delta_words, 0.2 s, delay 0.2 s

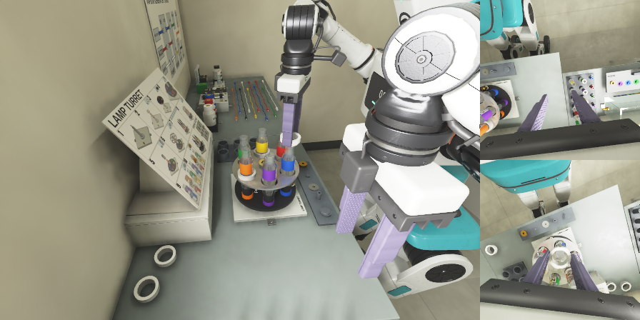R 120 308 534, 0 100 0, -43 1 -90, 52. L 154 301 198, 0 100 0, 8 0 -100, 60. Base. Camera 547, -3 58 81, 100 5 0

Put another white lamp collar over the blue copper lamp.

R left 1 down 39 tipaway 0 close 10 L right 0 B500500500
